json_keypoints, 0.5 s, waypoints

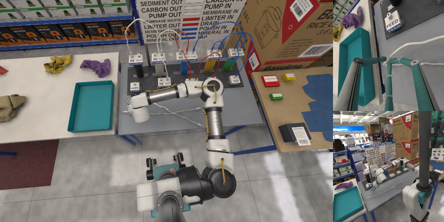R 566 172 865, 55 33 -77, -60 -48 -64, 5, tips 0 -13 198, 3 6 196, -4 6 197. Base. Camera 156 -13 1739, 35 -6 -93, -16 -99 0
{"arm": {"points": [500.5, 132.2, 957.1, 574.1, 178.4, 873.4, 558.9, 166.3, 857.2], "thumb": [0.0, -12.9, 198.0], "index": [3.1, 6.2, 196.4], "middle": [-4.3, 6.0, 196.7]}, "base": [0.0, 0.0, 0.000]}

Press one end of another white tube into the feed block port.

{"arm": {"points": [563.7, 130.4, 974.2, 662.6, 169.4, 912.8, 651.0, 126.0, 888.1], "thumb": [0.0, 14.5, 186.5], "index": [-19.9, -16.8, 181.4], "middle": [22.2, -12.9, 180.9]}, "base": [0.0, -0.1, 0.000]}
